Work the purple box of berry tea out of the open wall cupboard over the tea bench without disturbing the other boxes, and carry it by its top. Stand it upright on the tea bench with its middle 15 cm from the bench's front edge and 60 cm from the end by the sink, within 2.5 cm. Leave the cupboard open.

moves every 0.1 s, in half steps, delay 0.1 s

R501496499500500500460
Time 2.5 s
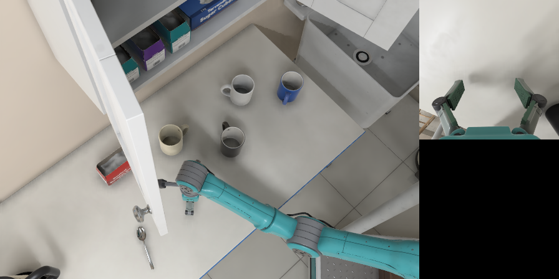C568 R502864347500600500506500600096

R500488500501500504460
R499474501501502510460
R496456501500504517500
R494440503502504524500
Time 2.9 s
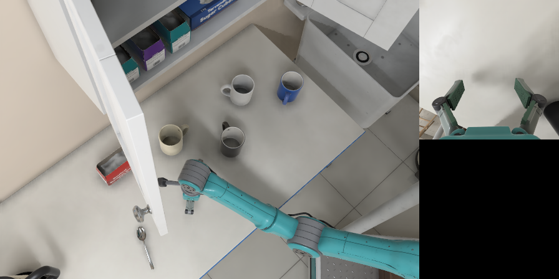C568 R501860347495600501507500600094

R492424506503506528460
R492408509504506530460
R490398513504506530460
R490396516503510528500
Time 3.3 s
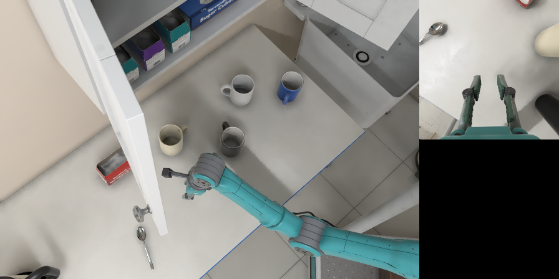C568 R499843348474596504511499599028

R492394520503512525500
R494394523506516523500
R496394524507516518500
R496396524506514517500
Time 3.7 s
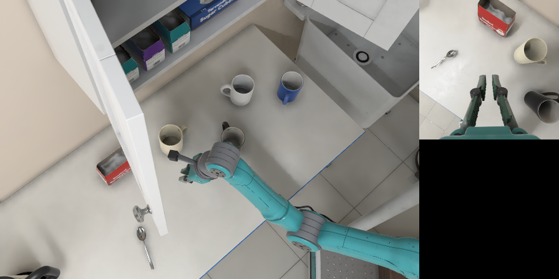C568 R497820353457590511522499598013

R496394527504514516500
R496394527506514514500
R495394525506514514500
R495394525506514517500
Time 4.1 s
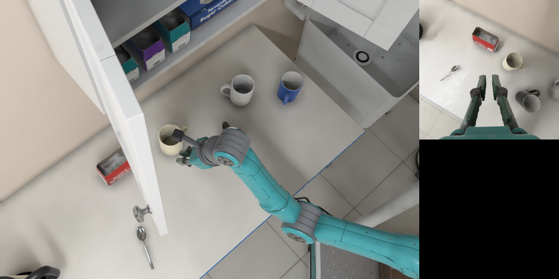C568 R496798359449584519532498595013

R496394527506516517500
R496396527506516517500
R496394527507518518500
R496394527509518520500
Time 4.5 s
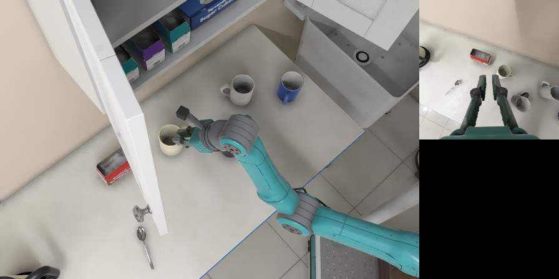C568 R494775365442576529543499590013

R495394525509518517500
R496396527509518514500
R496394527511520514500
R496394527511520514500
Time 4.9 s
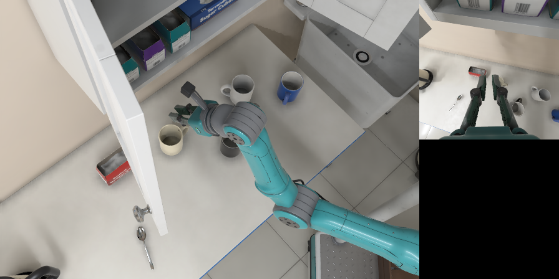C568 R492752371438567541555500583013

R496396524511520514500
R497400525513522513500
R497410523513520513500
R497422520510518513500
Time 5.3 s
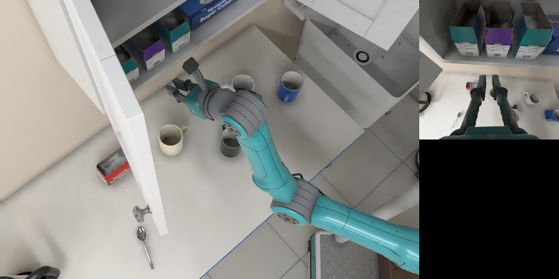C568 R491730377440557556568499573012

R499440516507514510500
R500458508506510506500
R501474504504506504500
hold
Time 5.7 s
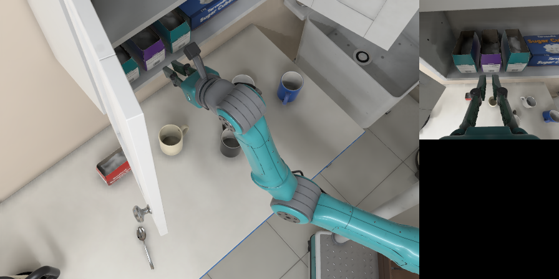C568 R490719381443551564575500567013

hold
hold
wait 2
R504494499
R506494497
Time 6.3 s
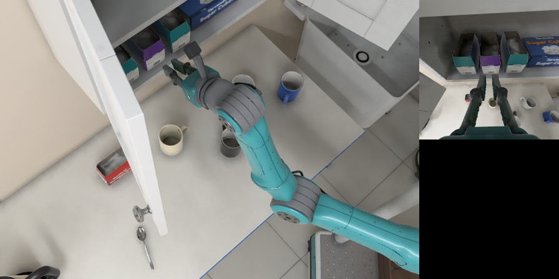C568 R490719381443550565575500566013

hold
hold
R501496501
R493492513
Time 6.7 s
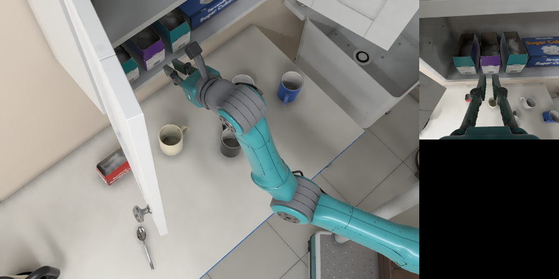C568 R490718380443550565575500566013

R482486527
R472484540
R466480548
R464482551
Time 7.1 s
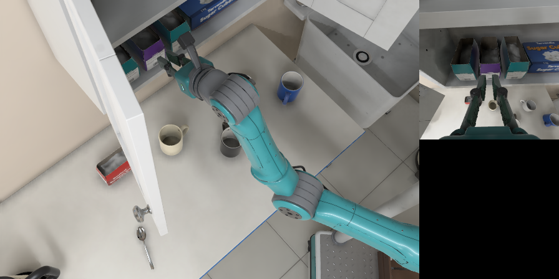C568 R486716386443550565575500566013

R465486547
R471496538
R476504530
R482512524
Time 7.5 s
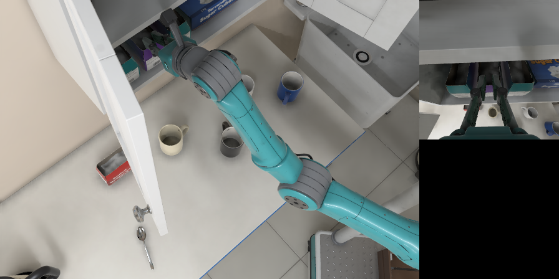C568 R478714396443551565575500566012

R486514520
R489516514
R494514509
R503506497
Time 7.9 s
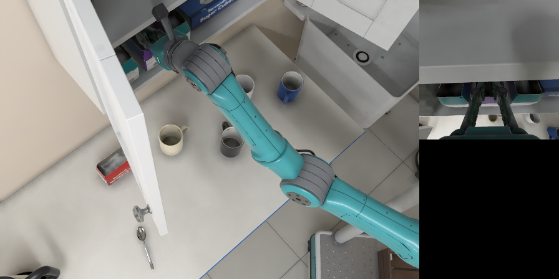C568 R474718401443550565575500566012

R514500486
R521496476
R522498474
R524498473
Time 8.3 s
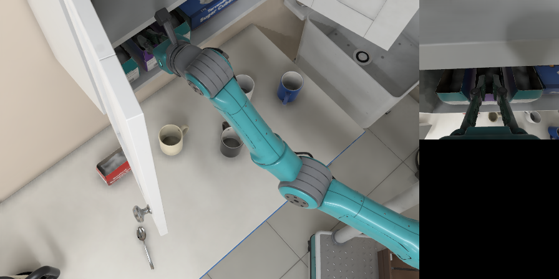C568 R476719399442550565575500566013

R525498474
R522500477
R518498482
R514488486
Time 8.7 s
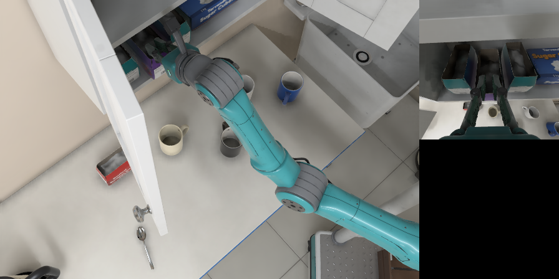C568 R480719394442550565575500567013

R510478490
R508470491
R506472494
hold
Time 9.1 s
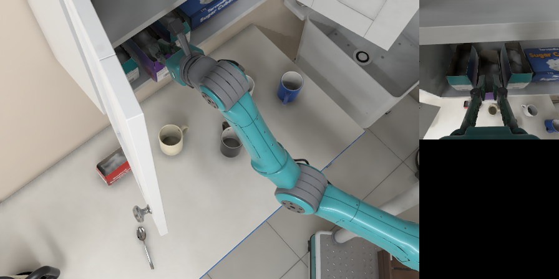C568 R482716391442550565575500566013

R504492499
hold
hold
R501496499500500500540
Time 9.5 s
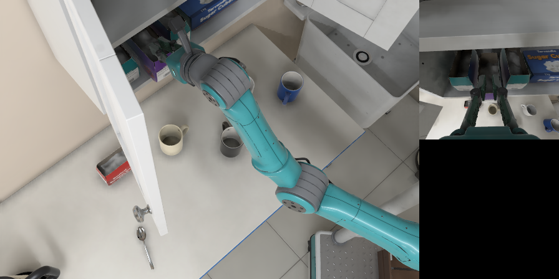C568 R482714391443550565575500566013

R501496499500500500540
R503498497500500500540
R504498499500500500540
R504496499501500501540
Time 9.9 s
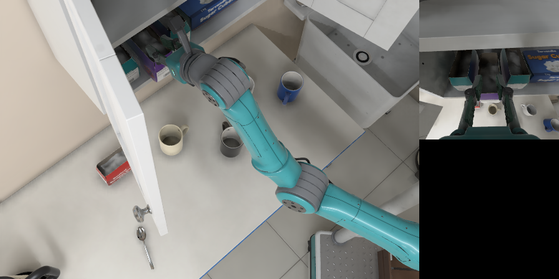C568 R482714391443550565575500566037

R504496499501500501533
hold
R501498499
R501500499
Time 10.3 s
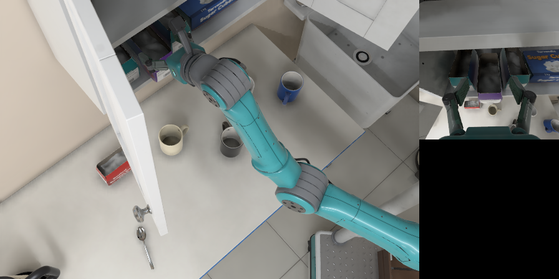C568 R482714391442550565575500566080

R501510499
R501522501
R501530501
R503532500
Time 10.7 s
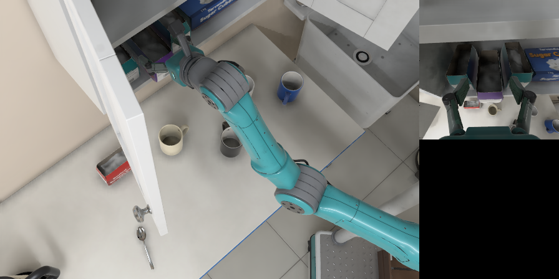C568 R482717392442550565575500566080

R503528497
R503518497
R503508497
R503500500
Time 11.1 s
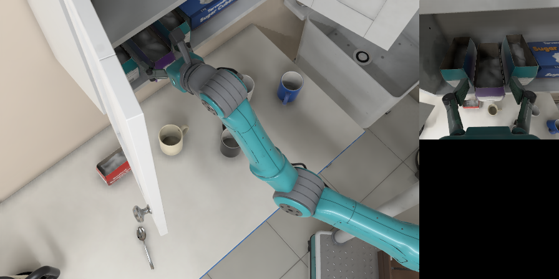C568 R482723391442550565575500566080

R503498500
hold
R503498497500500500473
hold
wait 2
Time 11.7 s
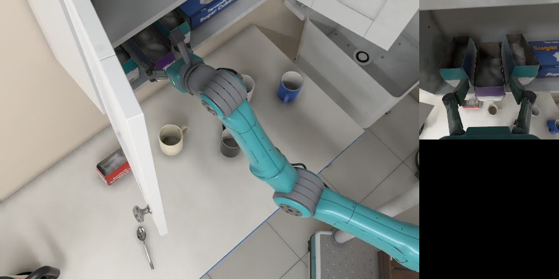C568 R482723391442550565575500566080

hold
hold
hold
hold
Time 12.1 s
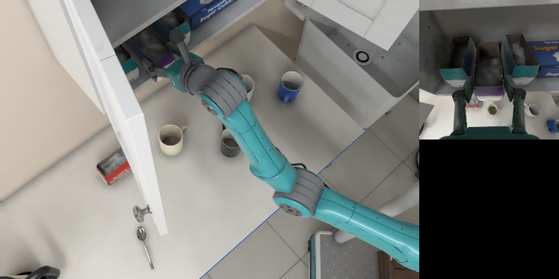C568 R482723391442550565575500566060

R504496499500500500493
R508488494500500500504
R513480487
R521482476
R532490464
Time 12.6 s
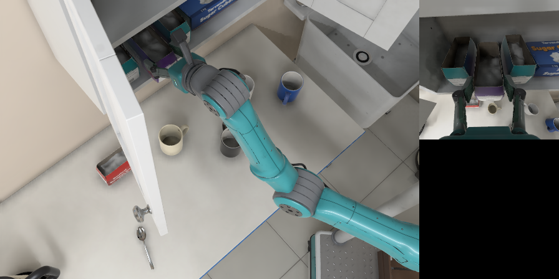C568 R484721390443550565575500566060

R544494453
R551496443
R556496437
R558496436
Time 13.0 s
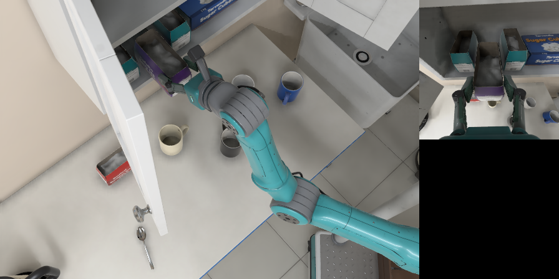C568 R493721379442550565575500567060

R558500436
R555514439
R538544453
R520574472
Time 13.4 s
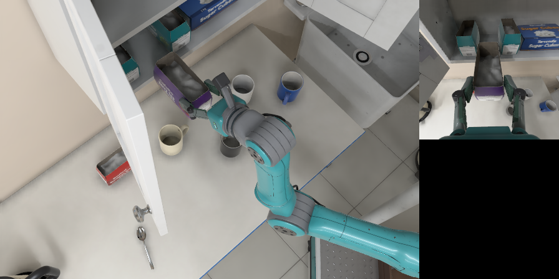C568 R505723366442549565575500567060

R506594486
R501600493
R500602494
R499602493
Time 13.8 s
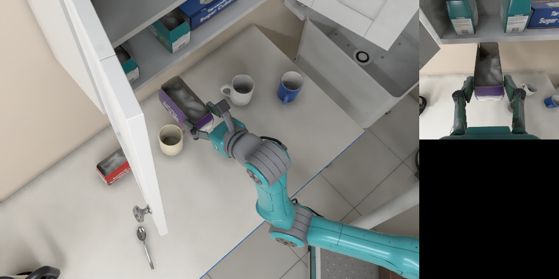C568 R506744363442550565575500566060

R501602490
R507602487
R510600482
R515598476
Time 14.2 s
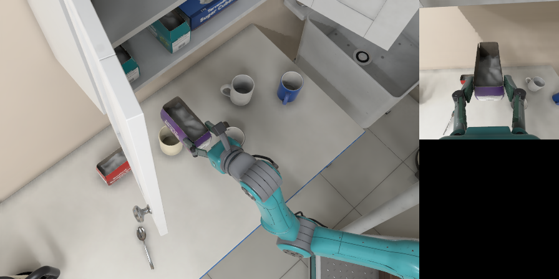C568 R506768361442550565575500566060

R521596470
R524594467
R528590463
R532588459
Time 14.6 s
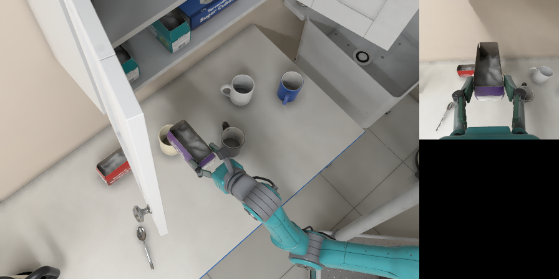C568 R510789354442550565575500566060

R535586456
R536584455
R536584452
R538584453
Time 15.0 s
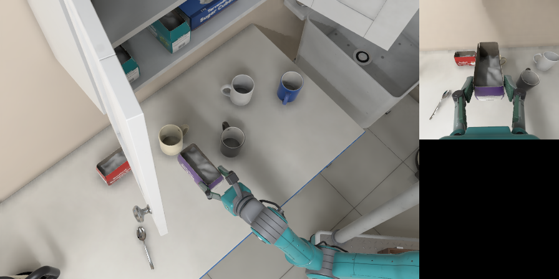C568 R518809344442550565575500566060

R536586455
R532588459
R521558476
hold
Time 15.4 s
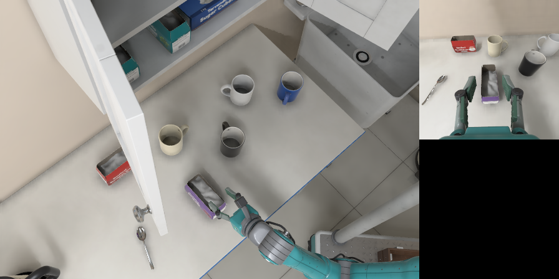C568 R525828335443550565575500566054

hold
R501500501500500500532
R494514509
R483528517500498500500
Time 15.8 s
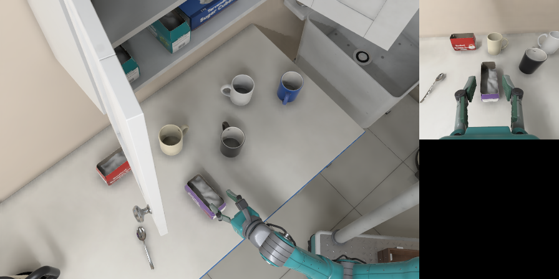C568 R525829335442549565575500566054

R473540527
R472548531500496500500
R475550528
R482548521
